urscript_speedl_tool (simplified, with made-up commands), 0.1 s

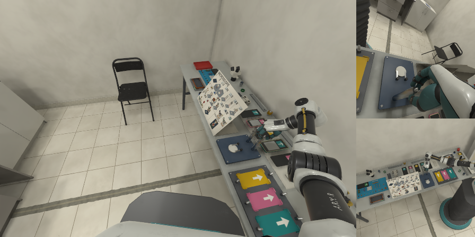R 476 617 391, 0 100 0, -94 0 34, 17, tips 15 32 124, 24 64 125, 6 63 125, -10 41 58, -22 41 53. Base. Camera 783, 0 76 65, 100 0 0

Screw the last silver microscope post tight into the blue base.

speedl(in_tool([-0.001, -0.006, -0.004, 0.00, 0.00, 1.09]), a=5)
rq_move(224)
set_thumb([0.000, 0.012, -0.008])
set_index([0.000, 0.000, 0.000])
set_middle([0.000, 0.000, 0.000])
set_ring([0.000, 0.000, 0.000])
set_little([0.000, 0.000, 0.000])
set_base([0.000, 0.000, 0.00])
